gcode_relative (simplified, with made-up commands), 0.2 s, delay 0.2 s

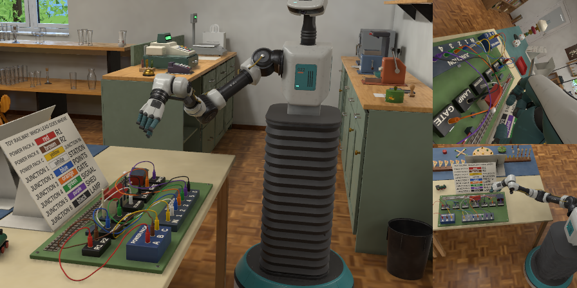R 592 -521 962, 22 -29 -93, 96 23 16, 19, tips 17 23 106, 17 71 108, 7 43 74, -10 41 66, -21 39 59. Base. Camera 2238 28 1416, -95 -18 -26, -19 98 2

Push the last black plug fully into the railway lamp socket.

G91 G1 X-12.4 Y-6.9 Z6.1 A7.2 B1.7 C-2.6 S20.7
M100 (index) 0.2 1.1 0.0
